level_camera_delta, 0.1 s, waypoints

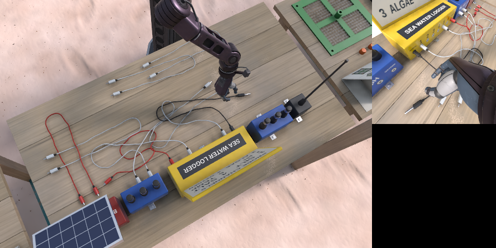R 246 1128 495, 55 83 -3, -66 41 -63, 15, tips 12 20 104, 13 59 105, 6 37 62, -8 34 55, -18 33 50. Base. Camera 1231, 5 95 31, 100 -6 0

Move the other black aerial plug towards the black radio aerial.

R503498512502444520500t498500500i500500500m500500499r500500500l500500498 B500501500
